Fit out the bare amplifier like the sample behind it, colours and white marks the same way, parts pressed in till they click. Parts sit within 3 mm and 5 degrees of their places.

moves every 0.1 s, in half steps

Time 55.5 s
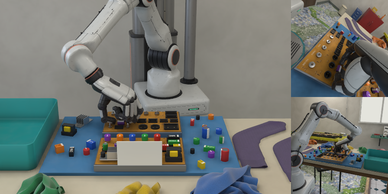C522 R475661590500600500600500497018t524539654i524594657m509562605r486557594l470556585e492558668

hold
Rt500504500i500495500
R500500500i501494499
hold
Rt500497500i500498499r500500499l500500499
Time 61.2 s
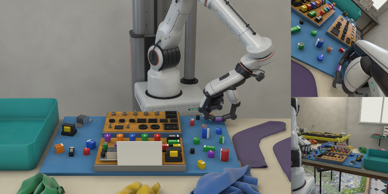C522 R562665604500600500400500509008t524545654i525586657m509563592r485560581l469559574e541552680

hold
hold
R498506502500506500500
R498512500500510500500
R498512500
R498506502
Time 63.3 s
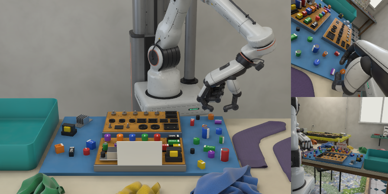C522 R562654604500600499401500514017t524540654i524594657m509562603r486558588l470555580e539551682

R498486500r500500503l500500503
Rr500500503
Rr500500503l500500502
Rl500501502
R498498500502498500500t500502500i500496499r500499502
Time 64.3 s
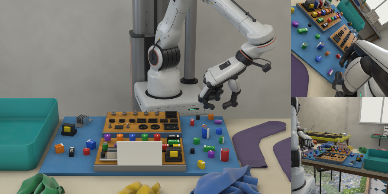C522 R561653604497599517401500486013t524542654i525590656m509561604r486557593l470555584e539551681

R500500494530444509500t500501500i500499500m500500501
R500500496528446513500t500501500r500500501
R500502498527446515500
R502504498527446517500
R504502500523448519500
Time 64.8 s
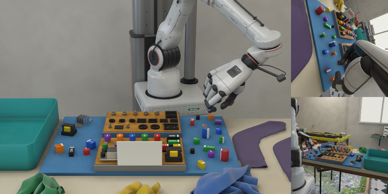C522 R560653603470588537422500437012t524543654i525590656m509561605r486557594l470556584e543553679

R504504502521448523500
R502506504519446525500
R502508504515446526500
R502512506513446528500
R500516508509450528500
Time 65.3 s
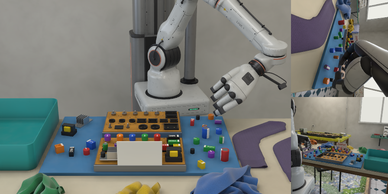C522 R560654603433569526464500407012t524543654i525590656m509561605r486557594l470556585e547554681

R500522508507456526500
R498524506505468518500
R498526504502480510500
R496516502
hold
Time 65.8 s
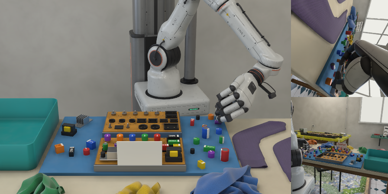C522 R559660603418557509490500401012t524543654i525590656m509561605r486557594l470556585e550554683

R498498502500500498500
hold
R498500500
R498512500500498500500
R500524500500496500500
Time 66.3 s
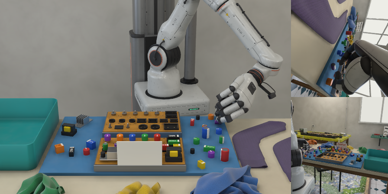C522 R559661603418557508490501400012t524543654i525590656m509561605r486557594l470556585e550554683

R500524500498496498500
R498516500
hold
R498500502500500500500
hold
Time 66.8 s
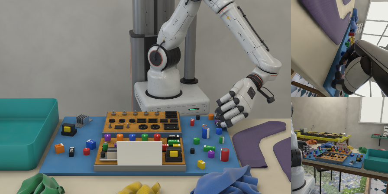C522 R559665603418557506492500400012t524543654i525590656m509561605r486557594l470556585e552555682

hold
R496502500t500502500i500497500
Rt500505500i501495500
hold
R498500502i500495500
Rt500503500i500495500
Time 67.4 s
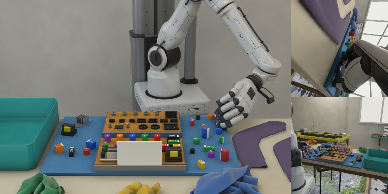C522 R559666603418557506492500400005t524547654i525585657m509561605r486557594l470556585e552555682

Ri500495500
R498500500t501503500i501495500
Rt500499499i500499499
Rt501502499i501497498m500500498r500500498l501500499
R498500502t501503498i501496497m500499495r500500496l501500496
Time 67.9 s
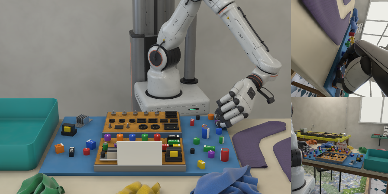C522 R559665603418557506492500400003t524548654i525583657m509561605r486557593l470556584e552555682

R498492502r500500496
R496482502m500500495r500500496l501501496
R492460500500500498500t500502500i500498500m500500495r500500496l501501496
R480444497500498494500r500501496l500501497
R450448492499494482500m500501498
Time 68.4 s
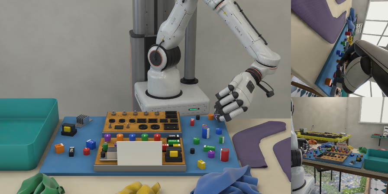C522 R558658602419559506493500400002t524549654i526582657m509561596r486557586l470557578e546552686

R420460489499490472500r500502499
R402474487499488466500t500502499
R393486486499486462500t500503499i500496499
R398492487499486464500t500504499m500501499r499501499l500500499
R410494489499488468500i501496498m500501498r499501498l500501498
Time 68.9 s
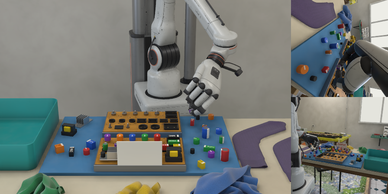C522 R534653598441581498504501400002t524549655i526581657m509562596r486559585l469557577e519544707

R414494489501490468500t501505499i501495498m500501497r499501497
R426494488501492472500t501504498l501501498
R432494488499492476500m500500498r500501498
R440496490499492480500l501500499
R448496492499494484500
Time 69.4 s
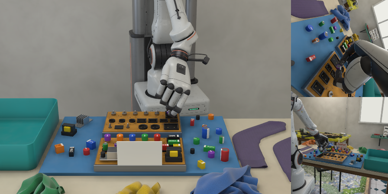C522 R515653595463593496513501401002t524549655i526581657m509563592r486560582l469558575e516544721

R454496492500494486500
R458498493500496486500
R458498493502496486500
R460498493502496488500
R462498493502496488500
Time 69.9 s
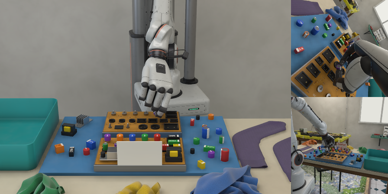C522 R504653593476597496518500402002t524549655i526581657m509563592r486560582l469558575e519544720

R460498493502496486500
R454498492503494484500
R446498490503494484500
R434500488505492480500
R413500485507488472500
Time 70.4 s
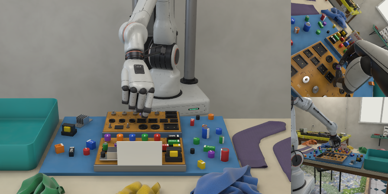C522 R491653590492600498523500403002t524549655i526581657m509563592r486560582l469558575e517544709

R399500479507488466500
R399500479509488466500
R399502479511488468500
R405506481513488470500
R411508483513488472500
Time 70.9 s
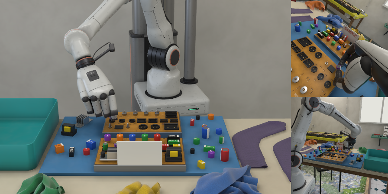C522 R465653585524597507535499406002t524549655i526581657m509563592r486560582l469558575e495551682

R415520485513490474500
R424540487511490476500
R442552490509492482500
R468550495508496490500
R490538498
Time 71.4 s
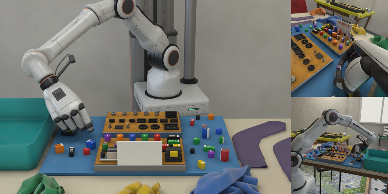C522 R448662582542589518542498409002t524549655i526581657m509563592r486560582l469558575e473570666

R502520502
hold
R502498502t500504499i501496498
Rt500503499i501497498m500500501r500500501
Ri500497498m500500502r500499502l501499502
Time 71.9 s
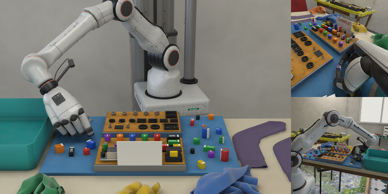C522 R448665582541589518542499409002t524549655i526581657m509563592r486560582l469558575e472571665

Rm500500503
R504498502m500500503r500499502l501499502
hold
R504498502
hold
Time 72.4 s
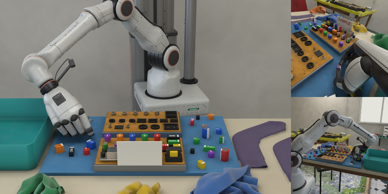C522 R448665582541589519542499409002t524549655i526581657m509563596r486559585l470557577e472571665

hold
R500502500
R500508500500502498500
R502510502
R502506502500502500500
